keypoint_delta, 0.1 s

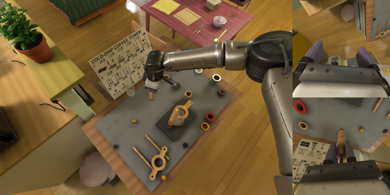R 34 589 348, 0 100 0, -32 0 -95, 23. L -525 266 -22, 0 100 0, 97 0 25, 94. Base. Head -15 63. Camera 836, 0 89 45, 100 0 0

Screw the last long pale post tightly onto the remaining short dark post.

R523491502485499493515499505 L500500500 B500500500 E501500
